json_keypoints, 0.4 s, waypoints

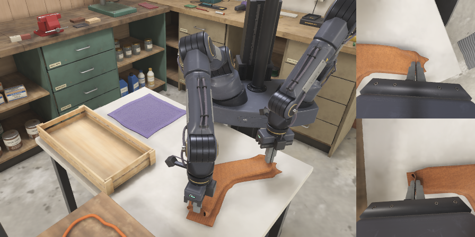R 620 -283 837, 0 0 -100, -94 34 0, 2. L 402 -28 838, 0 -1 -100, -23 97 0, 2. Base. Camera 1171 -321 1528, -82 -3 -57, -4 100 0
{"right": {"points": [619.7, -282.8, 957.4, 630.1, -286.8, 837.4, 609.2, -279.2, 837.4]}, "left": {"points": [402.4, -27.5, 958.4, 399.5, -17.3, 838.3, 404.7, -39.0, 838.4]}, "base": [0.0, 0.0, 0.000]}

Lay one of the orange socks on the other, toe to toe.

{"right": {"points": [632.9, -271.7, 941.1, 654.7, -279.6, 821.3, 612.2, -264.1, 821.0]}, "left": {"points": [414.5, -11.1, 940.9, 409.0, 10.3, 820.8, 419.5, -33.8, 821.0]}}
